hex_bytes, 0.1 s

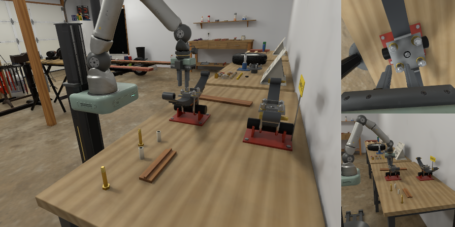R 52 239 974, 0 100 0, 79 0 -61, 28. Base. Camera 1216, -1 37 93, 100 3 0

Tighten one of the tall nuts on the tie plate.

8377FA7FE7FF80164BBE5800800800
